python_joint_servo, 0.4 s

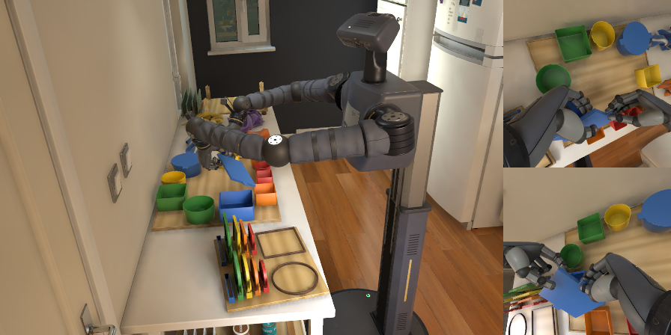R joints 49 67 -52 107 90 -54 80, 525 -214 203, -10 85 -52, 79 -25 -56, 0, tips 16 42 124, 21 55 126, 4 55 125, -12 49 122, -27 51 109. L joints 81 -6 -73 40 99 -84 60, 555 -153 221, -72 -48 -50, -62 11 78, 30, tips 15 -24 125, 24 -69 125, 6 -69 125, -10 -40 66, -22 -39 59. Torso joints 783. Base. Camera 563 1279 894, -7 -89 -45, -99 11 -5
right.servo_j([0.852, 1.164, -0.907, 1.875, 1.568, -0.951, 1.389])
right.gripper.move(0.000)
right.move_thumb(0.016, 0.042, 0.124)
right.move_index(0.021, 0.055, 0.126)
right.move_middle(0.004, 0.055, 0.125)
right.move_ring(-0.012, 0.049, 0.122)
right.move_little(-0.027, 0.051, 0.109)
left.servo_j([1.415, -0.113, -1.280, 0.700, 1.720, -1.468, 1.051])
left.gripper.move(0.030)
left.move_thumb(0.015, -0.024, 0.125)
left.move_index(0.024, -0.069, 0.125)
left.move_middle(0.006, -0.069, 0.125)
left.move_ring(-0.010, -0.040, 0.066)
left.move_little(-0.022, -0.039, 0.059)
torso.move(0.783)
base.move(0.000, 0.000, 0.000)

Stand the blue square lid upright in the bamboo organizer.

right.servo_j([0.851, 1.164, -0.907, 1.874, 1.570, -0.950, 1.387])
right.move_thumb(0.020, 0.077, 0.105)
right.move_index(0.019, 0.029, 0.112)
right.move_middle(0.006, 0.034, 0.112)
left.servo_j([1.417, -0.113, -1.282, 0.698, 1.723, -1.468, 1.049])
left.gripper.move(0.021)
left.move_thumb(0.015, -0.030, 0.125)
left.move_index(0.024, -0.064, 0.125)
left.move_middle(0.006, -0.065, 0.125)
left.move_ring(-0.010, -0.041, 0.066)
left.move_little(-0.021, -0.039, 0.059)
base.move(0.000, 0.000, 0.001)
